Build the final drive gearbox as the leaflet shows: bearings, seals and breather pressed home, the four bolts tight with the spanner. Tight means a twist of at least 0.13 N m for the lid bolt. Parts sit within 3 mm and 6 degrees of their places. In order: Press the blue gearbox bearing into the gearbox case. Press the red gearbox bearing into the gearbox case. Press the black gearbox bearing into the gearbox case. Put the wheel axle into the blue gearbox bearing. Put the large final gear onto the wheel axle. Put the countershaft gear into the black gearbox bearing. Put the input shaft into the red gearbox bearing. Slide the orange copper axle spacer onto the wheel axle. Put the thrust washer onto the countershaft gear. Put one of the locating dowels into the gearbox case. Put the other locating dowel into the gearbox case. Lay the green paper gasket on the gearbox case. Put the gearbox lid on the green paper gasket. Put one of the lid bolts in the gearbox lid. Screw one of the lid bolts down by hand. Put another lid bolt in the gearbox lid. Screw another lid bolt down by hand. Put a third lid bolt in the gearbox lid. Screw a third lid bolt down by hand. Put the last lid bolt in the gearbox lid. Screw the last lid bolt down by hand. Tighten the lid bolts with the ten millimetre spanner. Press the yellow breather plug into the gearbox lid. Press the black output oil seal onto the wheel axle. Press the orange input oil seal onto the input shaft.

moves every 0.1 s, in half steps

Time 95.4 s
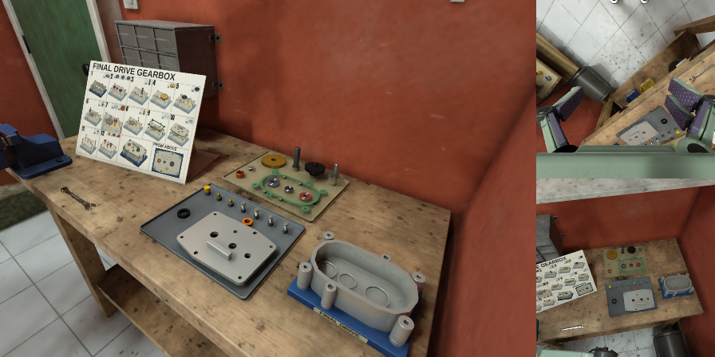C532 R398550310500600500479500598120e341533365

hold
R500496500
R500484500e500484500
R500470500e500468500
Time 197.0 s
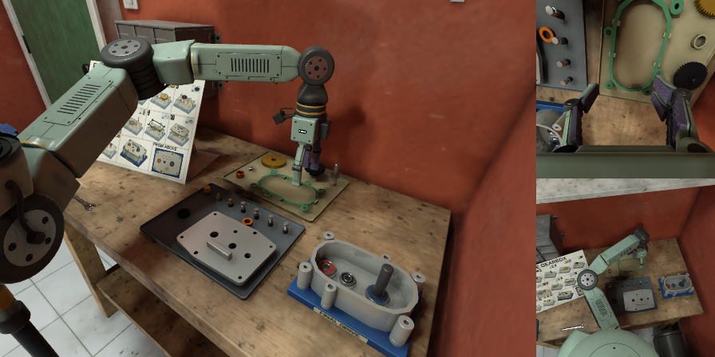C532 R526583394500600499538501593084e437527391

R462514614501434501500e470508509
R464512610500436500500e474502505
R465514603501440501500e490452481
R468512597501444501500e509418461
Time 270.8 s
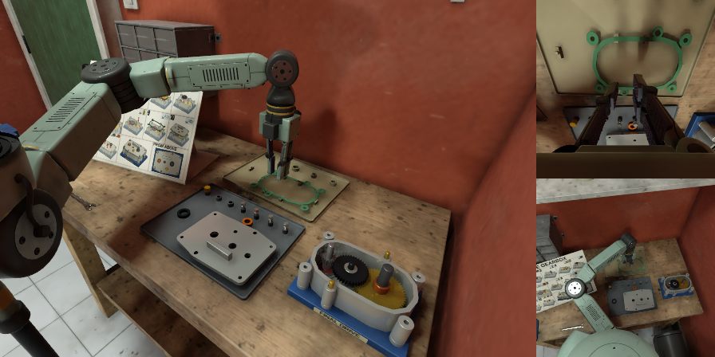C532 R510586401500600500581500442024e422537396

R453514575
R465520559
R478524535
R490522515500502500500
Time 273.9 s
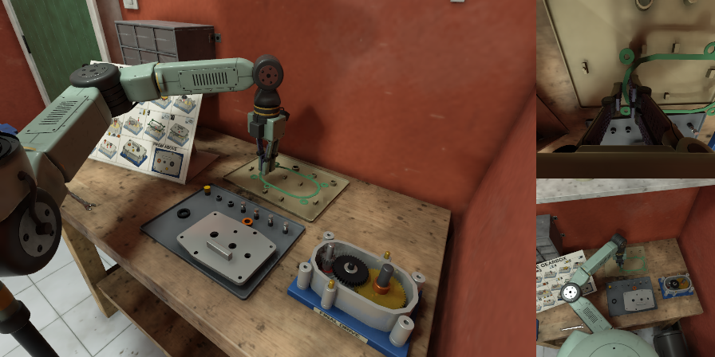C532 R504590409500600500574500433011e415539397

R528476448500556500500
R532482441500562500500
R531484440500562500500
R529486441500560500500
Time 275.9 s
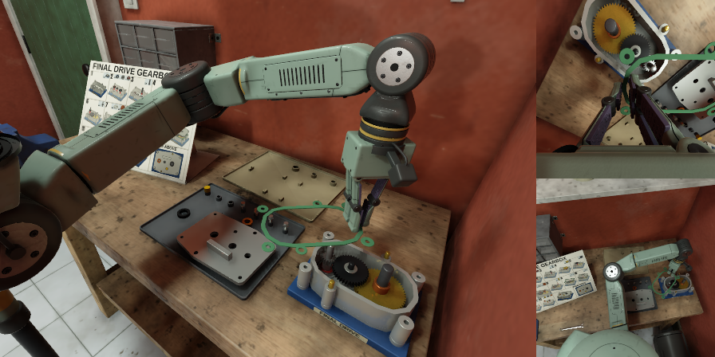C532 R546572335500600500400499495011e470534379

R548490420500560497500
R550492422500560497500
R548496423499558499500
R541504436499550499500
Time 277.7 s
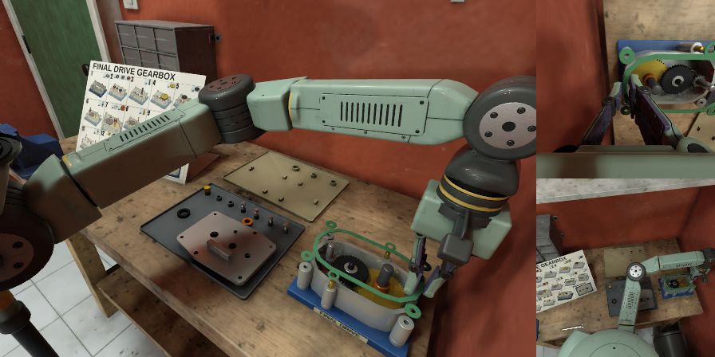C532 R562580310500600501418499557011e489535361

R500514500
hold
hold
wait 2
R500502500
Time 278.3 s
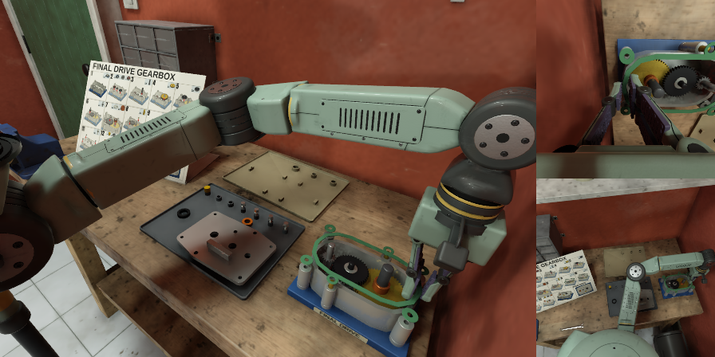C532 R562581310500600501418500557011e489536361

R500504500
R500506500
R500508500
R500508500
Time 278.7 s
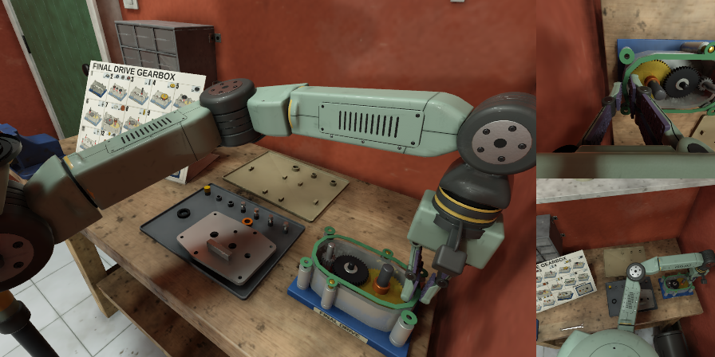C532 R562583310500600501418500557011e489537362

R501508501
R501508501
R500506500
hold
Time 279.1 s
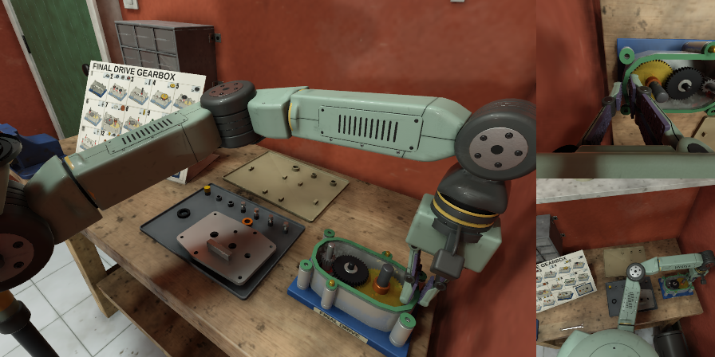C532 R562584310500600501418499557011e489538362

hold
hold
R500500500500500500514
R500500500500500500509
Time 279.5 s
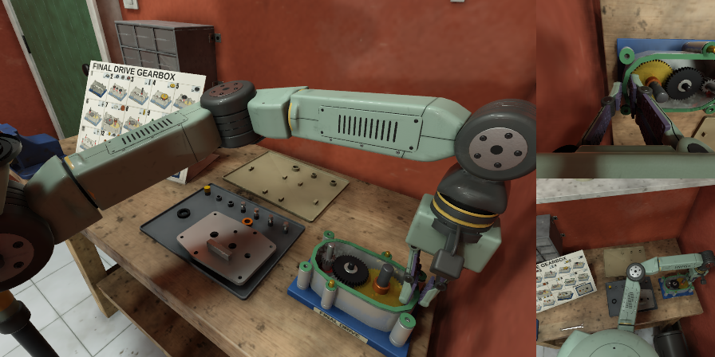C532 R562584310500600501418500557015e489538362

hold
hold
hold
hold
R500476500
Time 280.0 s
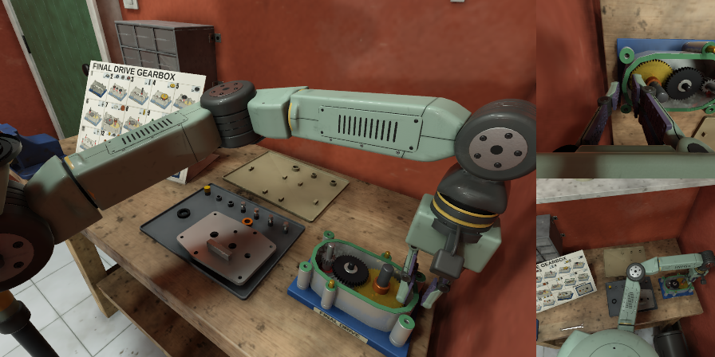C532 R562584310500600501418499557020e489538362

R496454501500504500503
R479442507500514500500
R454444513499526501500
R426468524499542501500
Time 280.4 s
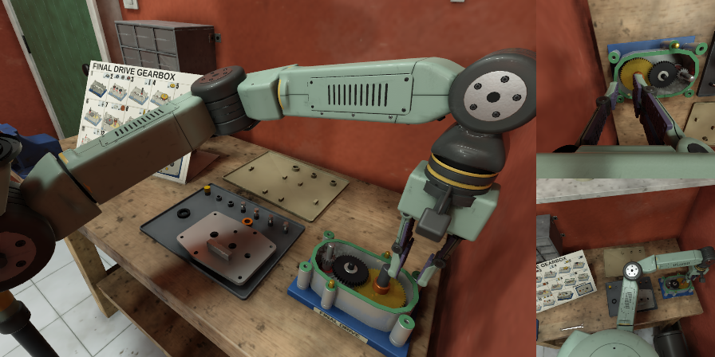C532 R555572312500600500427500568023e486533364

R405494531500556500500
R396510536500562500500e424500573
R390518539499564501500e415498570
R390520542500560503500
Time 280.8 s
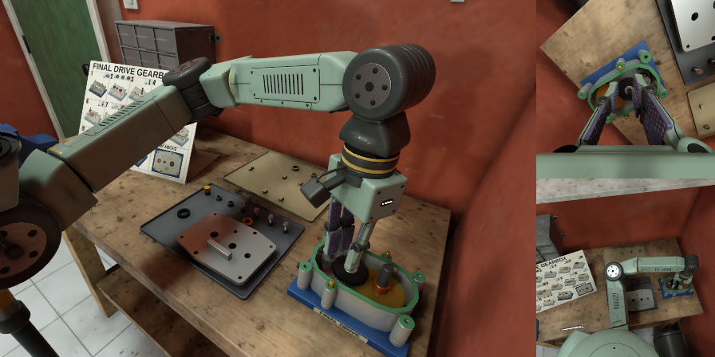C532 R532574320501600500465500594023e470533379

R392524543500558503500e410512559
R392524546500558503500e400508555
R390520545500558503500e397514549
R393518545499560504500e390512542
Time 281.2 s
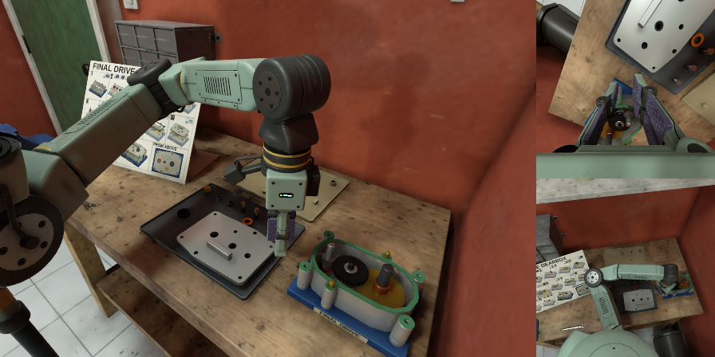C532 R508579330501600500508499600023e448536391

R393516545500562503500e388522536
R399514542500560503500e400546532
R410516539500556503500e412556524
R426522533500546503500
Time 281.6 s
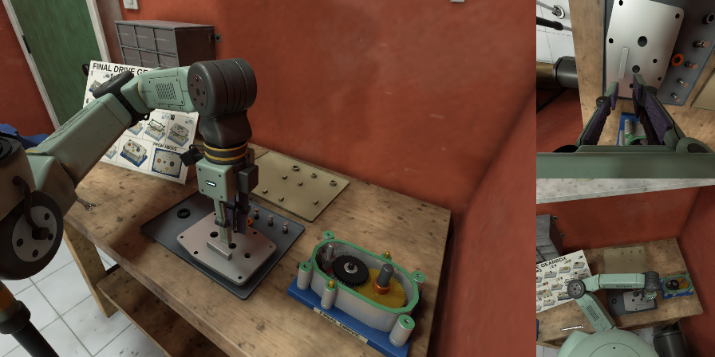C532 R487582339501600500549499587023e425544398

R443526524500534503500
R466528513500522503500
R484528507500510503500
R496516501
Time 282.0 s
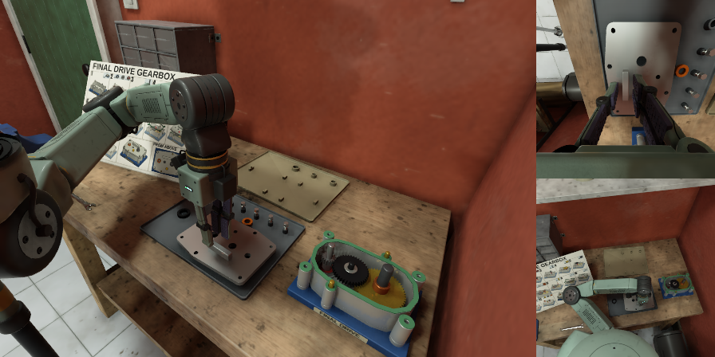C532 R481588341500600500560500580023e416553399

R499506499500500500500
hold
R500500500
hold
hold
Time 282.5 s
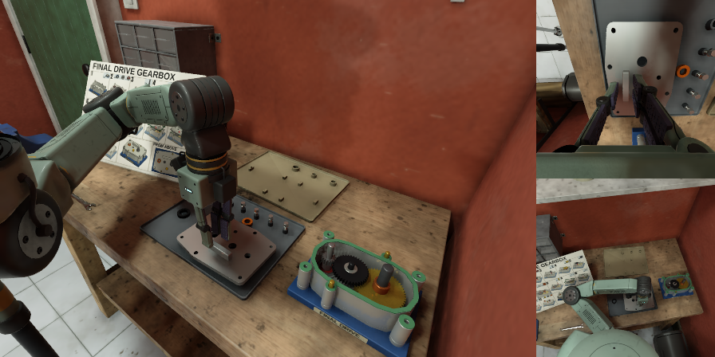C532 R481588341500600500560500580023e416553399

R501514501
R503528500
R503528500
R500520500
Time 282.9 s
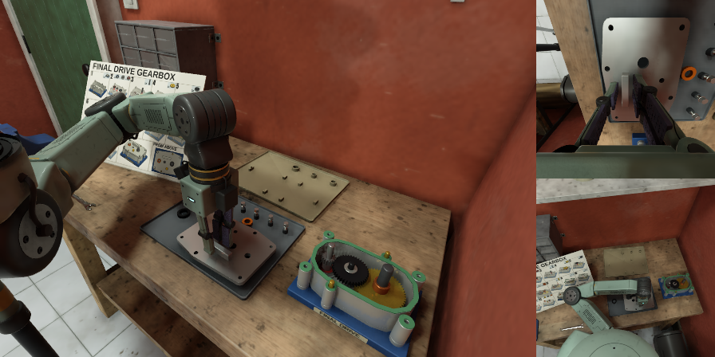C532 R481593341500600500560500580023e416556399

R500512500
hold
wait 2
R500500500500500500477
hold
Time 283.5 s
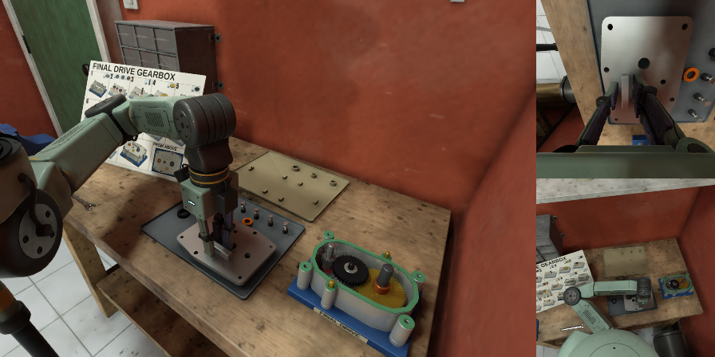C532 R481594341500600500560500580022e416557399

hold
hold
hold
hold
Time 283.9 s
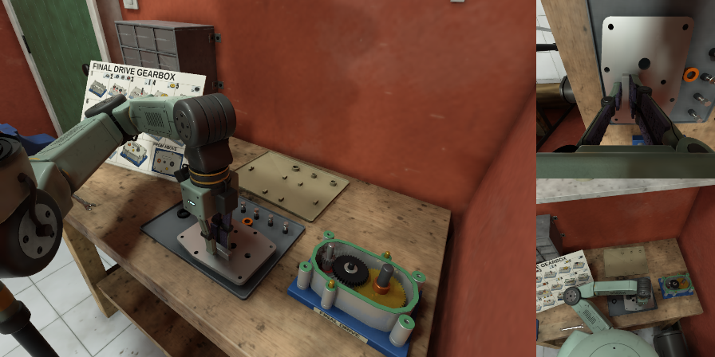C532 R481594341500600500560500580012e416557399

hold
hold
hold
hold
R500480500
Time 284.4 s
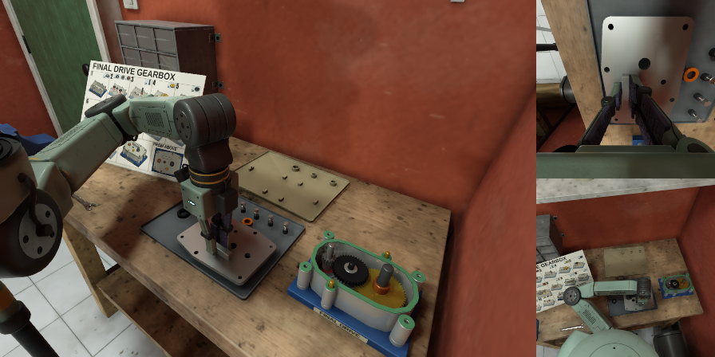C532 R481594341500600500560500580012e416557399

R503462500500496500500
R514456497501482499500
R526458495503464500500
R534464492500450500500e526440492
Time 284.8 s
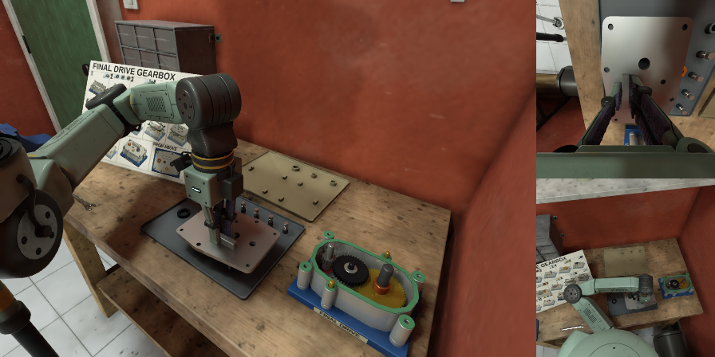C532 R484586341499600500548500588012e420549399

R540474492500442500500
R544482491501440499500
R544484491501440499500
R544486491501438499500
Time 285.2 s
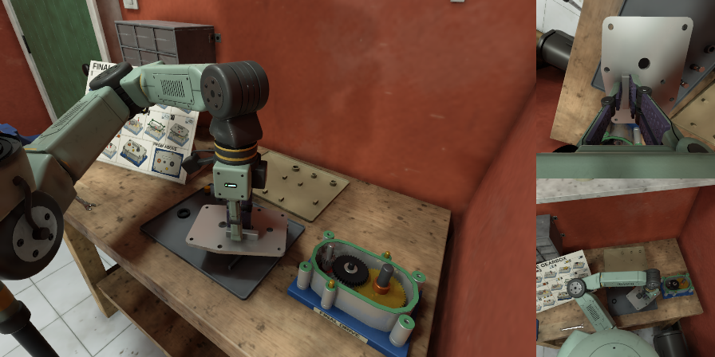C532 R493582339499600500505500600012e426538396

R544486491501438499500
R544484491501438499500
R544482491500440500500
R544482491500440500500
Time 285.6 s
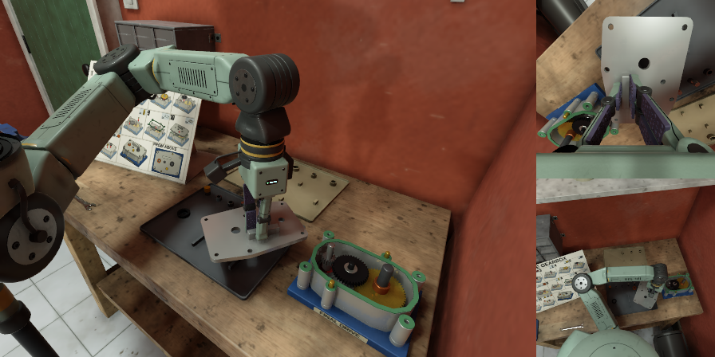C532 R503579337499600500459500591012e433529393

R545482492501440499500e536474482
R547480491501440499500e543490487
R547480491501440499500e543488484
R547480491500440500500e547498485
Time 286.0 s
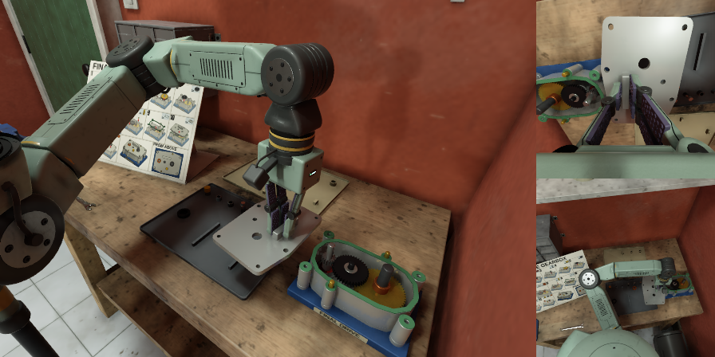C532 R514576335500600500422500563012e442525389

R548480490500438500500e544494482
R548480490500438500500e540484478
R547480491503438500500e543496481
R544482491503440500500e540498481
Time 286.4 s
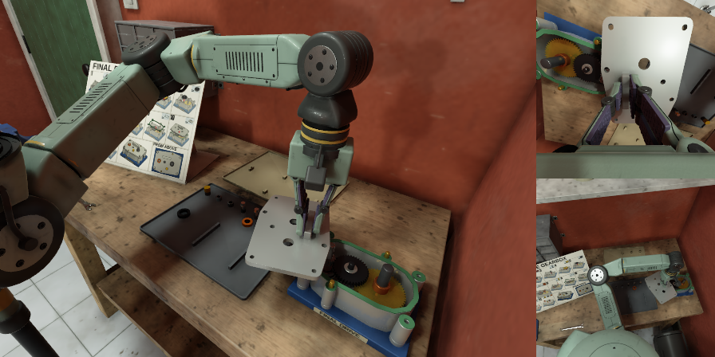C532 R524572333499600500402499520012e452524386

R545482490500440500500e534482475
R545482490500440500500e536490477
R544482488500438500500e541504480
R541486491500440500500
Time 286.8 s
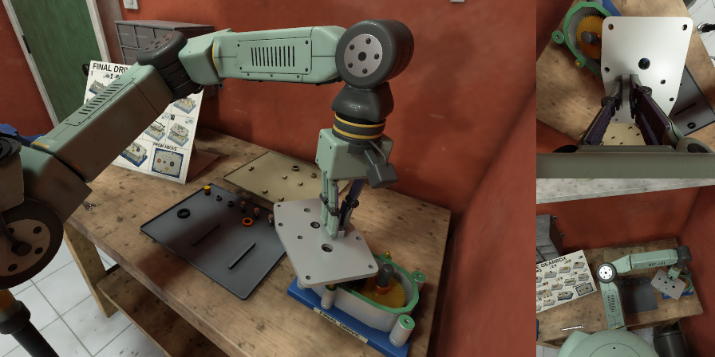C532 R534569331499600500404499473012e461523381

R543486492500442500500
R543488490500442500500e537504478
R543492490500440500500e540512478
R538500491500446500500
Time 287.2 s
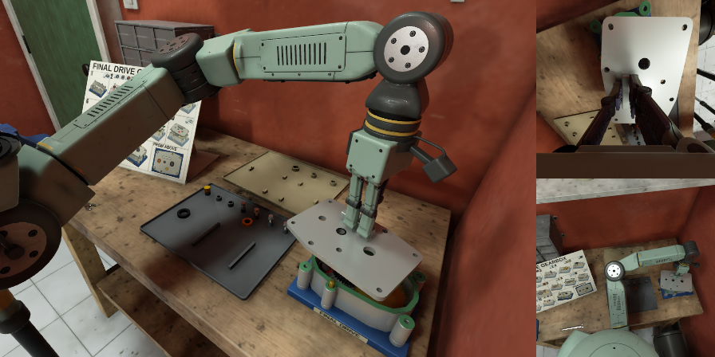C532 R544567329500600500426500433012e468523375

R531506492500456500500
R517516495500472500500
R507522499
hold
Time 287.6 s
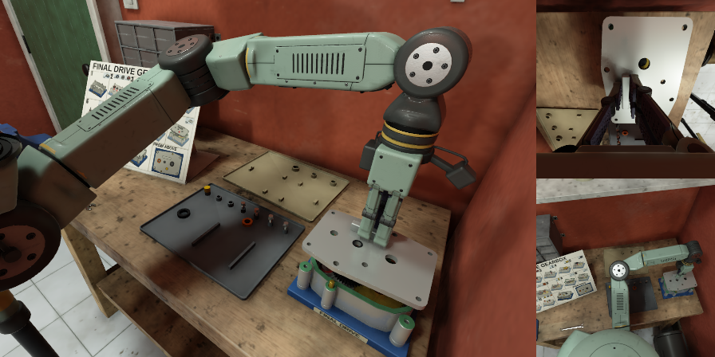C532 R549571328500600500443500418012e472523373

R499500499
hold
hold
hold
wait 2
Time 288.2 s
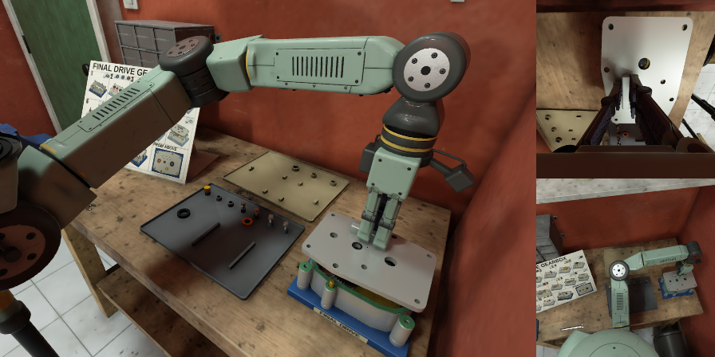C532 R548571328500600500442500418012e472523373

R499500501500498500500
R500502503
hold
R500498500497500500500
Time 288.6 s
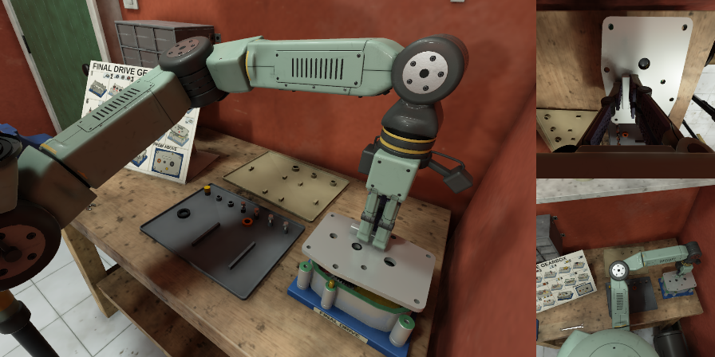C532 R549572328500600500443500418012e471524373

hold
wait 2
R499496499
hold
hold
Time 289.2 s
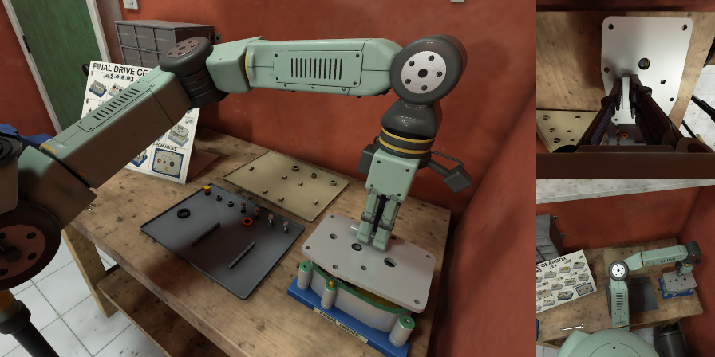C532 R548572328500600499443500418012e471524374

hold
R500498500
R500500500
R500502500
R500504500
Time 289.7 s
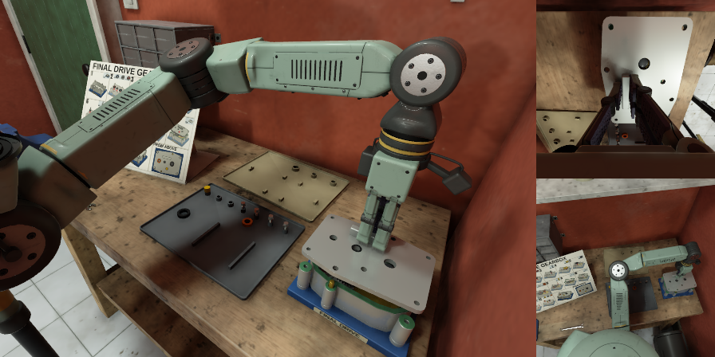C532 R549573328500600499443500418012e471524374

R500506500
R499508499
R499508499
R500508500
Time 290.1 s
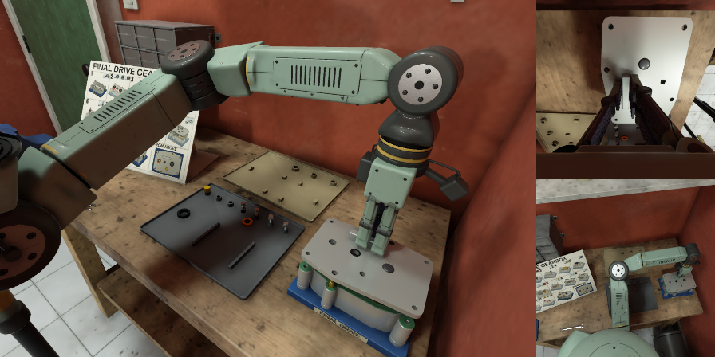C532 R549575328500600500443500418012e471525374

R500508500
R500508500
R500506500
R500506500
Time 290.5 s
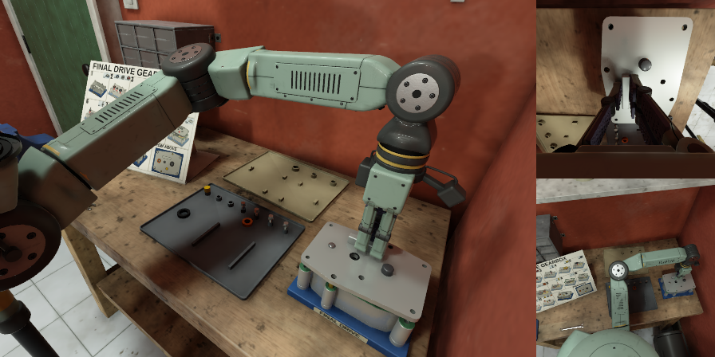C532 R549577328500600499443500418012e472526375

R499508499
R499508499
R499506501
R499508501
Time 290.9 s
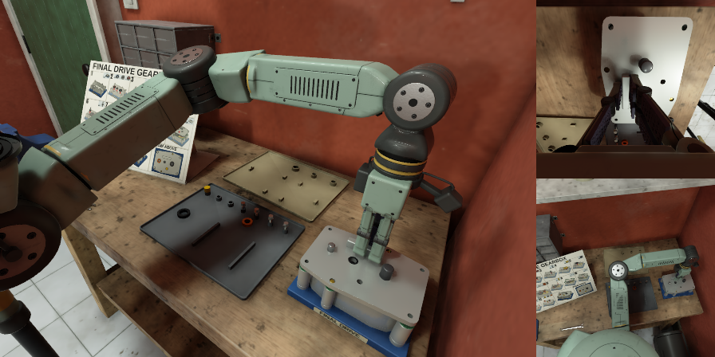C532 R548580328500600499443500418012e472527375

R500508500
R500508500
R500504500
R500504500
hold
R500498500
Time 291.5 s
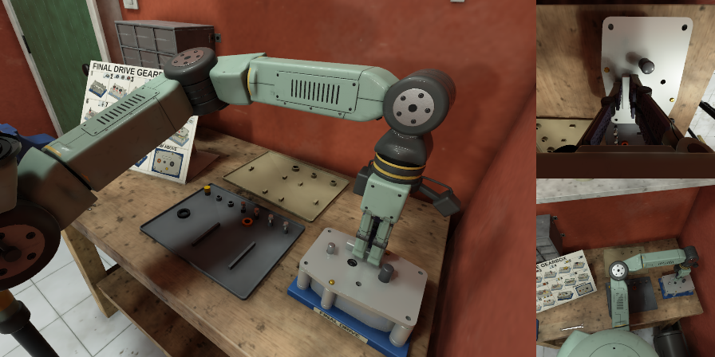C532 R549581328499600500443499418012e472528375

hold
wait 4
R500500500501498499515
R500500500501498499509
hold
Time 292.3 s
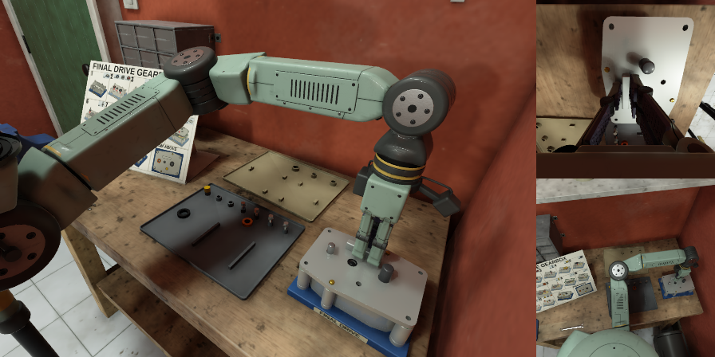C532 R548581328500600500443500418017e472528375

hold
hold
hold
R500480500
R499460501
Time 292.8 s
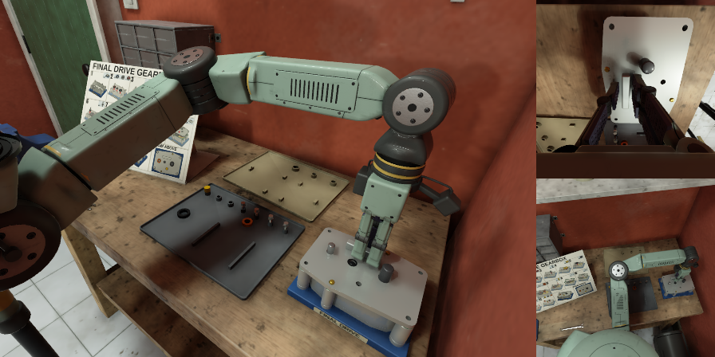C532 R549580328500600500444500417021e472527375

R488456511
R473470524500500500497
R451492544
R431508564
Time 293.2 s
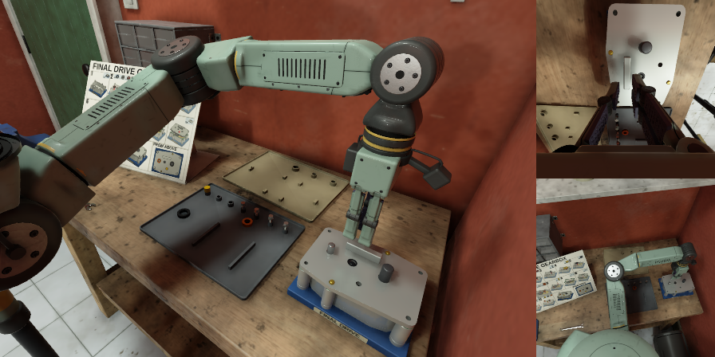C532 R542573333500600500443500418018e465524378

R421520573
R415524576499500501500
R412524576
R409522576
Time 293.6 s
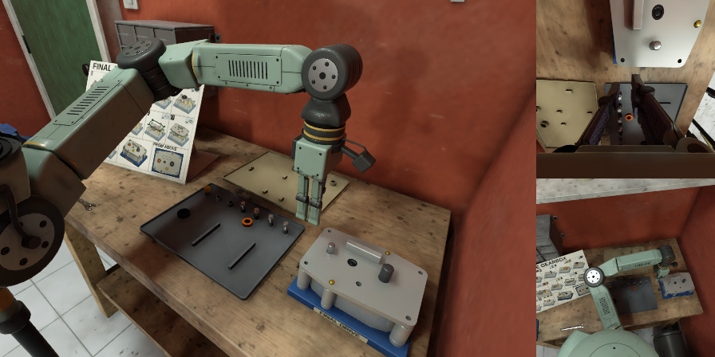C532 R524578350501600500444500417018e443527390

R411518575
R409514576
R411510575
R414510572
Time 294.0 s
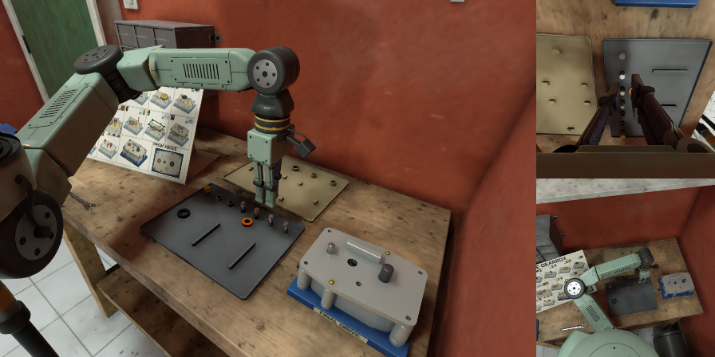C532 R504581366501600500444500417018e419532395

R427516562
R444524548
R467530529
R487530512
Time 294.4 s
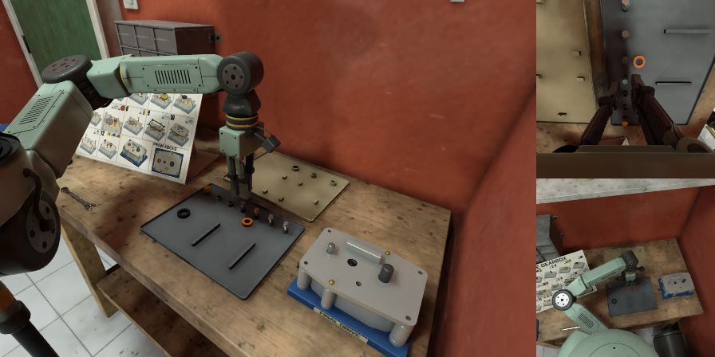C532 R491586376500600499444499417018e404537395

hold
R500504500
hold
hold
hold
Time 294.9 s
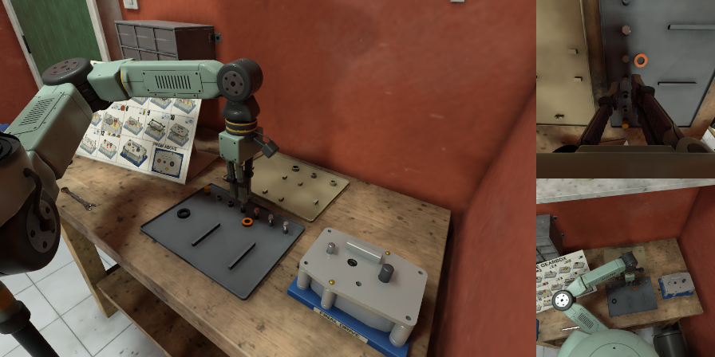C532 R491588376500600500444499417018e403538395

R500514500
R501528501501500499500
R501530501
R501522499
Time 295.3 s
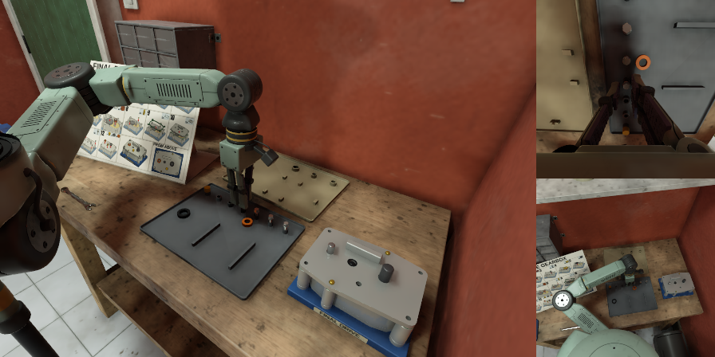C532 R491593377500600500443500418018e403540396

R500512500
R500504500
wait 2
R500500500500500500482
hold
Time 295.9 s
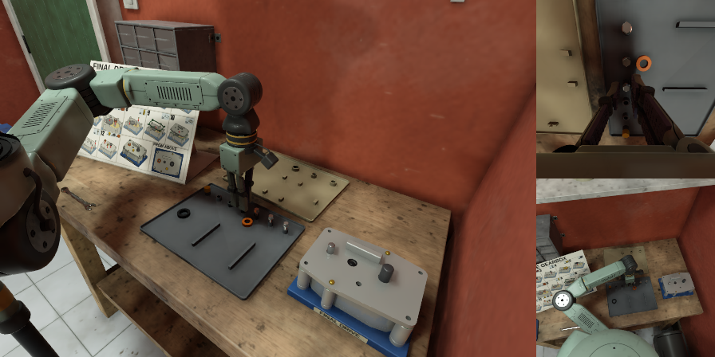C532 R491594376500600500444500417017e403540396

hold
hold
hold
hold
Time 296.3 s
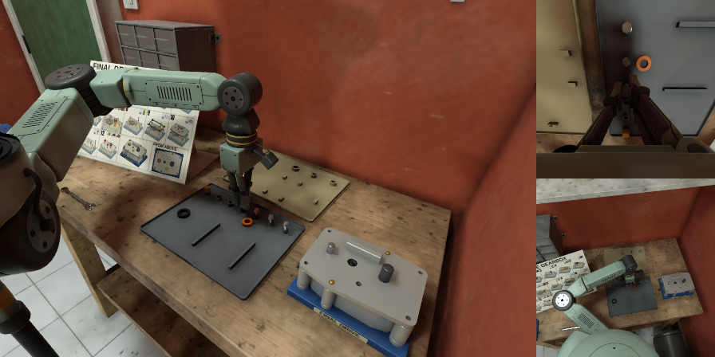C532 R491594376500600500444500417007e403541396

hold
hold
hold
hold
R500478500
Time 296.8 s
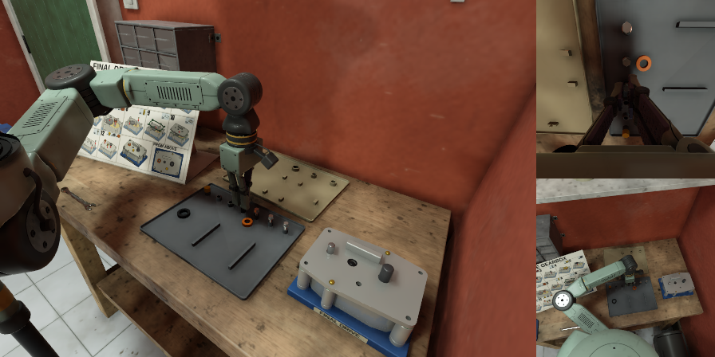C532 R491594376500600500444500417006e403540396

R501458499
R510450487500506500500
R522452471500514500500
R539460446500524503500
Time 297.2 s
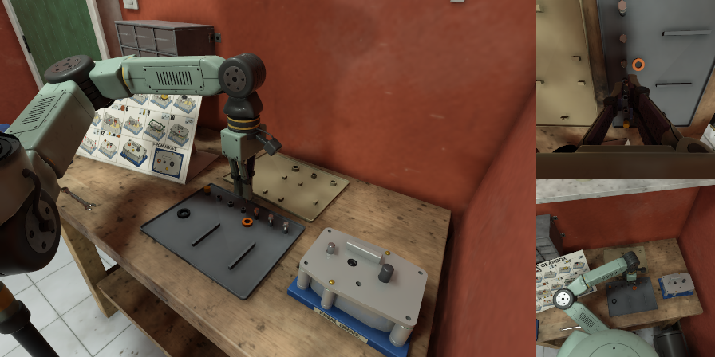C532 R494584373501600500439501420006e407536395

R555470425500534500500
R565478412500538500500
R568480409500538500500
R568482407500536500500
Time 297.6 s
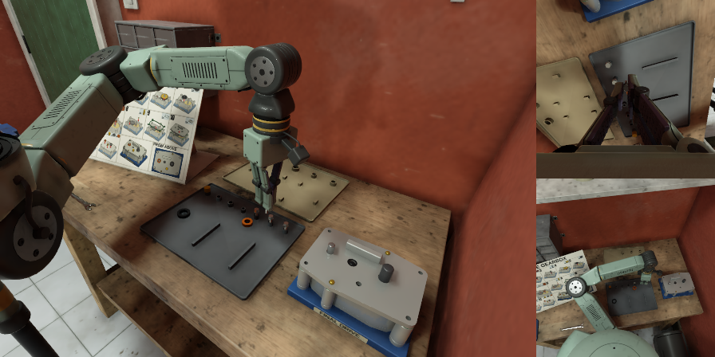C532 R507578355499600501420500440006e428531394

R567482408499534499500
R567480408499530499500
R567478411499526499500
R570478408499528499500
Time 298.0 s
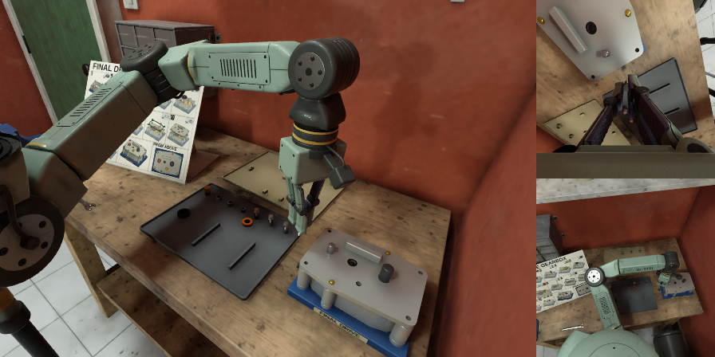C532 R522574335499600500408500460006e451527387

R572482411499530499500
R575488414499534499500
R579490415499536499500
R578494422500536497500
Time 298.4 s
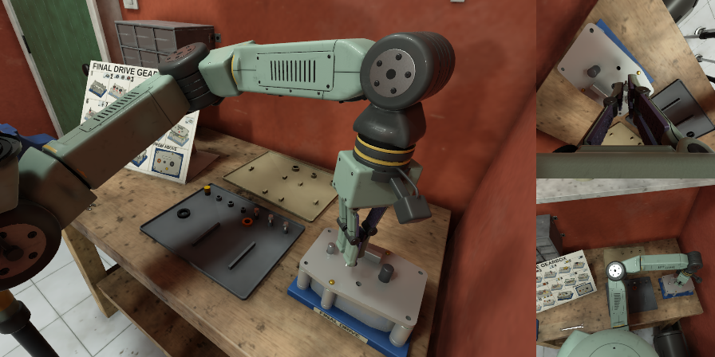C532 R539571316499600500401499484006e472526374

R576498427500536497500
R563508439500530497500
R548514454500522497500
R530522474500514497500
